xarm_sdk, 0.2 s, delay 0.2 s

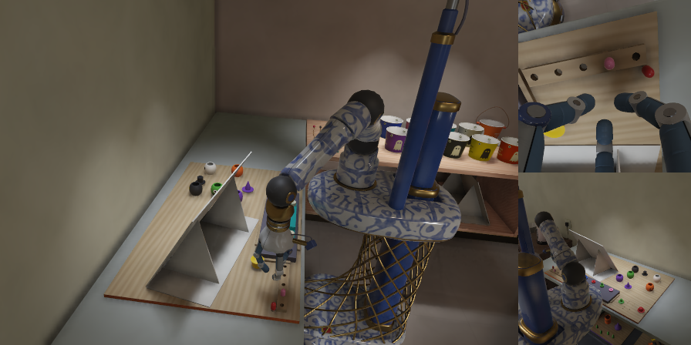R 322 477 97, 0 -1 -100, 66 75 -1, 24, tips 0 -20 146, 18 10 147, -17 10 147. Base. Camera 309 1219 787, 8 -88 -47, -99 -12 6
arm.set_servo_cartesian([321.8, 477.3, 97.3, -179.7, 0.3, 138.5])
arm.set_gripper_position(142)
arm.move_thumb(0.0, -19.8, 146.5)
arm.move_index(17.5, 9.7, 146.8)
arm.move_middle(-17.1, 9.8, 146.7)
base.move(0.0, 0.0, 0.0)

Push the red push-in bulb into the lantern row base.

arm.set_servo_cartesian([312.6, 538.3, 88.1, -180.1, 0.2, 132.5])
arm.set_gripper_position(141)
arm.move_thumb(0.0, -19.9, 146.5)
arm.move_index(17.4, 9.4, 146.8)
arm.move_middle(-17.1, 9.6, 146.5)
base.move(0.1, 0.0, 0.0)
